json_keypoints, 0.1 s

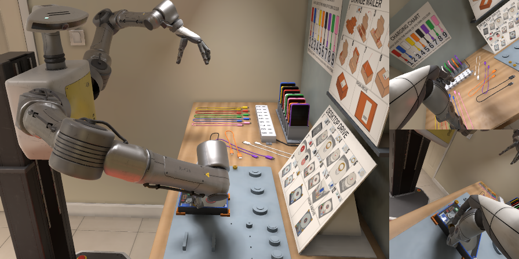R 514 -215 50, -1 4 -100, -34 94 4, 1, tips 18 38 123, 19 62 124, 7 48 68, -11 46 60. L 452 419 335, 0 0 -100, -100 0 0, 104, tips 9 10 133, 25 -112 135, 6 -113 135, -11 -113 131. Base. Camera 605 -1133 662, -9 92 -38, 100 9 -2
{"right": {"points": [515.6, -219.3, 170.3, 517.5, -224.5, 50.0, 510.5, -205.1, 50.8], "thumb": [17.6, 38.5, 122.5], "index": [18.7, 62.3, 124.4], "middle": [6.6, 48.2, 67.7], "ring": [-11.2, 46.4, 60.0]}, "left": {"points": [451.3, 419.7, 455.1, 389.8, 419.3, 334.9, 513.5, 419.3, 335.3], "thumb": [8.8, 9.9, 133.1], "index": [24.9, -112.5, 134.8], "middle": [6.5, -112.6, 135.3], "ring": [-11.4, -113.3, 131.3]}, "base": [0.0, 0.0, 0.000]}

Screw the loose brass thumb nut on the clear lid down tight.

{"right": {"points": [514.4, -220.3, 168.7, 514.9, -225.6, 48.4, 513.2, -205.7, 49.2], "thumb": [19.6, 63.5, 110.5], "index": [23.8, 39.3, 110.2], "middle": [6.6, 48.2, 67.6], "ring": [-11.2, 46.5, 59.9]}, "left": {"points": [450.9, 418.9, 455.5, 389.5, 418.7, 335.2, 513.2, 418.8, 335.7]}, "base": [-0.1, 0.0, -0.001]}
